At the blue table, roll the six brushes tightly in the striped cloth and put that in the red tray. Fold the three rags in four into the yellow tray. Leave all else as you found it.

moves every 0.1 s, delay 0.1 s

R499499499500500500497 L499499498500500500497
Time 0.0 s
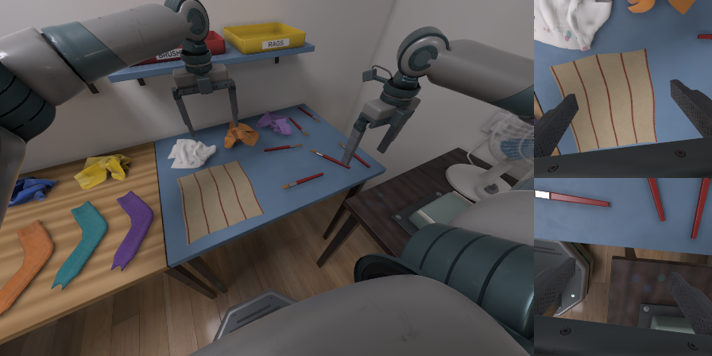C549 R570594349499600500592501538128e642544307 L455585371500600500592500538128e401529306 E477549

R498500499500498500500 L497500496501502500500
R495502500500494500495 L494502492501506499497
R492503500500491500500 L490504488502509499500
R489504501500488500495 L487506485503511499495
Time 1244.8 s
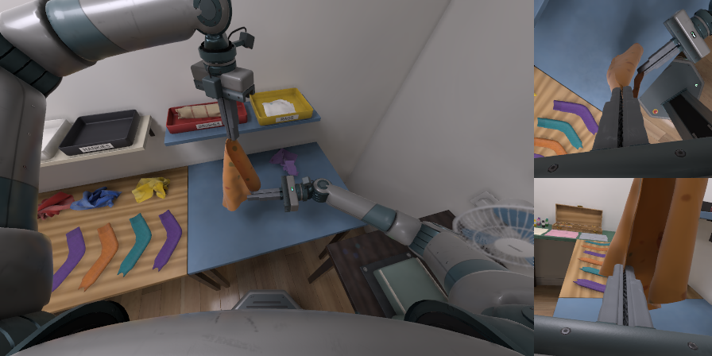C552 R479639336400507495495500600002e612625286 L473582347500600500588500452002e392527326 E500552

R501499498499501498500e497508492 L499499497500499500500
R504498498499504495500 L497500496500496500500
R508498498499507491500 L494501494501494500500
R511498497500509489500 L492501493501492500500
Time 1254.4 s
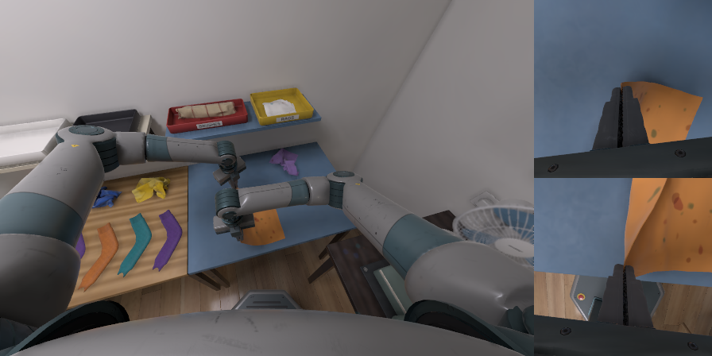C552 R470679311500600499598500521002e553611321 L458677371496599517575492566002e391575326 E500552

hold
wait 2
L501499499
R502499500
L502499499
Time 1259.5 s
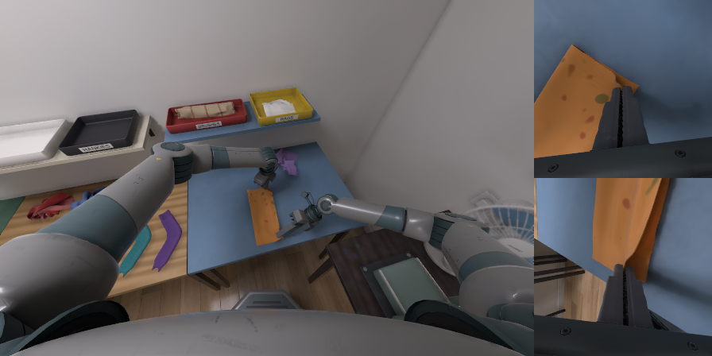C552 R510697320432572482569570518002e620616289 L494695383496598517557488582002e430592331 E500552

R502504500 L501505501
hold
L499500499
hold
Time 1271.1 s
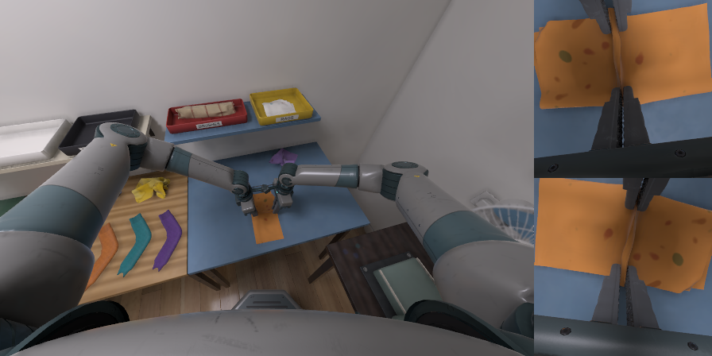C552 R506695350483598496478500598009e591600321 L483694345517598504521500402003e404576331 E500552

R501467501 L501468501
R502466502 L501465501
R502464502 L502464502
R502462503 L502462503
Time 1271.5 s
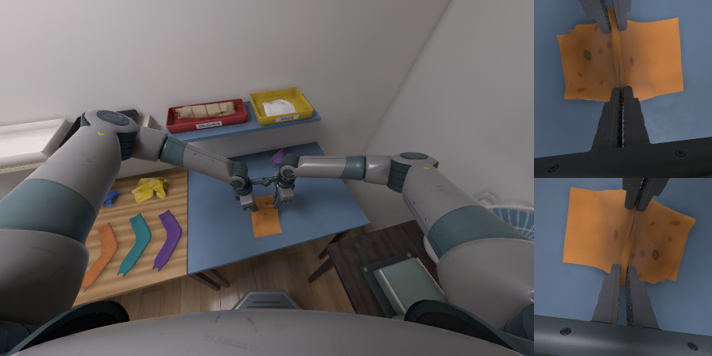C552 R507683350483598496478500598009e594593323 L483683345517598504521500402003e402568332 E500552

R503460504 L502460504
R503458505 L503458505
R504458506 L504458506e501471502
R503462506 L504462505
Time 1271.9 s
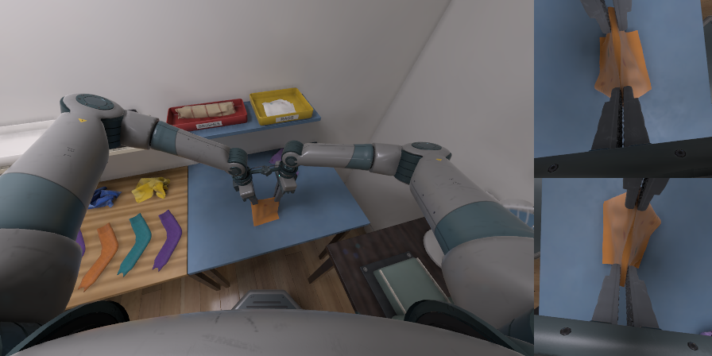C552 R507669352482598496478500598009e597586325 L484669347517598504521500402003e400559332 E500552

R503470505 L503470504500499501500
R501482502 L501481502
R500491501
hold
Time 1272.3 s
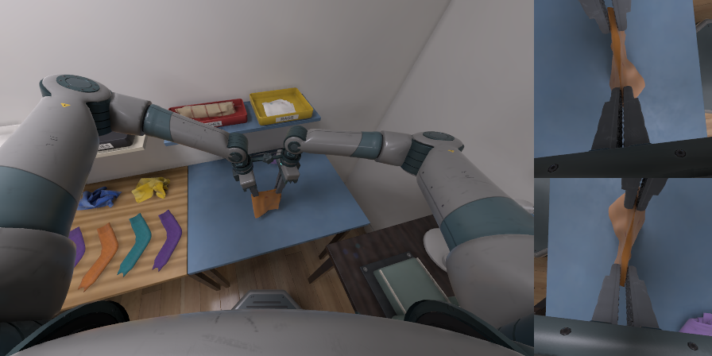C552 R508658355482598496478500598009e598579327 L485658349516599504522500402003e400550333 E500552

R500499499
hold
hold
hold
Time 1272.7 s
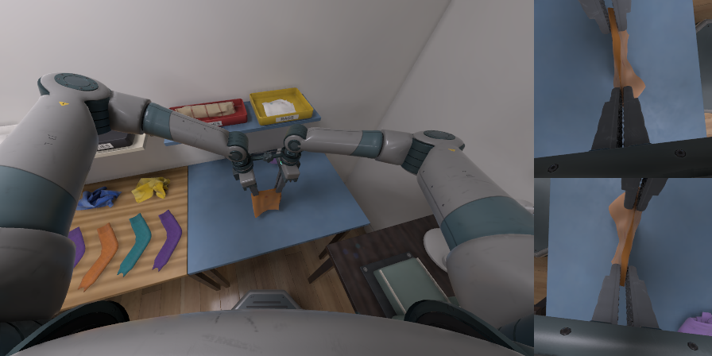C552 R508657355483598496478500598009e598579327 L485657349516599504522500402003e400550333 E500552

hold
R501500499
hold
hold
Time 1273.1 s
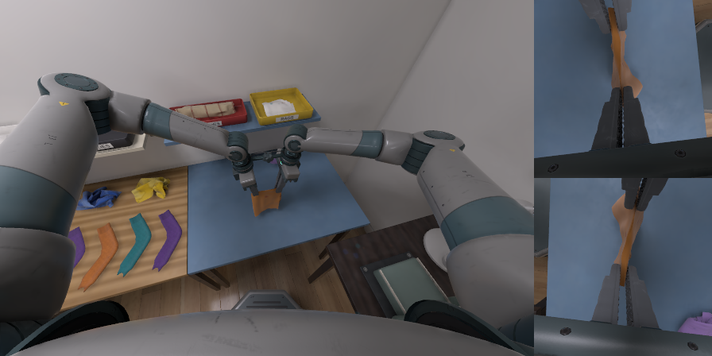C552 R508657355482598496478500598009e598579327 L485657349516599504522500402003e400550333 E500552

R500499499500500499500
hold
hold
hold
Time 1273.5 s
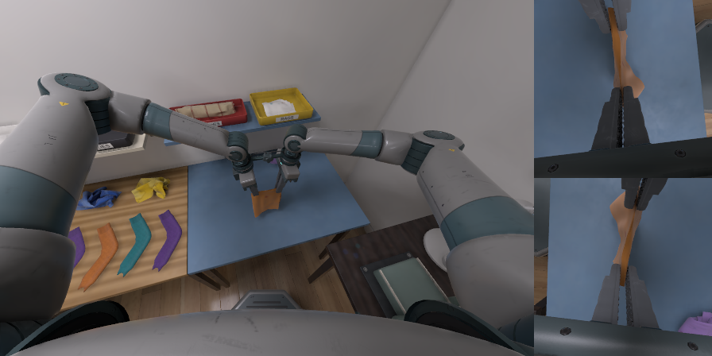C552 R508658355483598496478500598009e598579327 L485657349516599504522500402003e400550333 E500552

hold
R502489502502500501500 L501489502502500500500
R503478506504500501500e506486501 L503479506504500501500
R504468510506500501500e509480501 L504468510506500501500
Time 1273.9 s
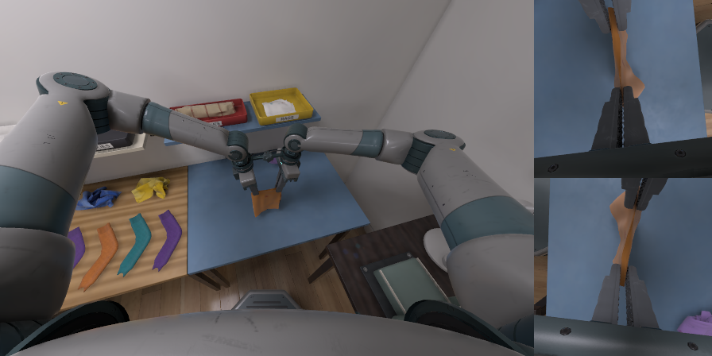C552 R509656355483598497478499598009e598579327 L485655350516599505522501402003e400550332 E500552

R505462512507499501500e507478502 L505463511506500502500
R505458514507499502500e511477500 L505457513507500502500
R505454516508500502500 L505454515508500502500
R506453516508500502500 L506453516509500502500
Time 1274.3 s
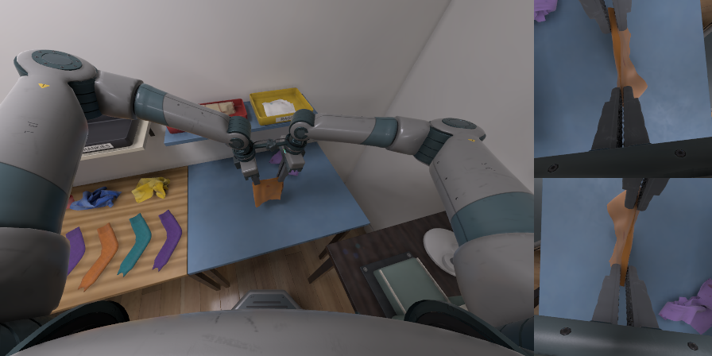C552 R510642360481598505478490597009e602571327 L487642355514598513522510403003e401541332 E500552

R506452516509500502500 L506453516509500502500e507468497
R506453516508499502500 L506453516508499502500e508468496
R507454516508500502500 L506454516508499502500e510470496
R507457516507500501500 L507456515508500502500e510474496
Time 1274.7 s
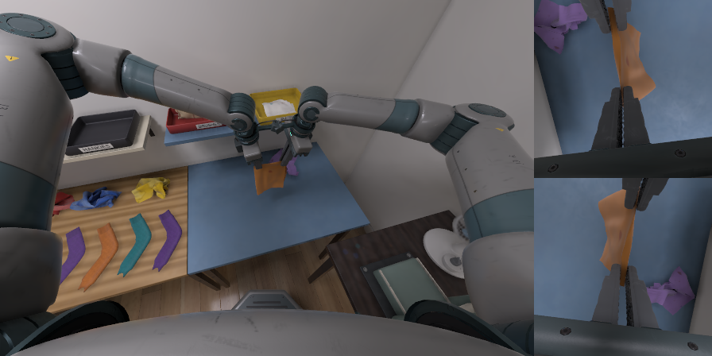C552 R513625366478596516478479595009e606562326 L489625361512596523522520405003e403528331 E500552

R507458516507500501500 L508458515508500502500e509475496
R508459515507499501500 L508458514507500502500e510477496
R508459514507499502500 L508459514507499501500e510477495
R509458514507500502500 L509459514507500501500e511478495
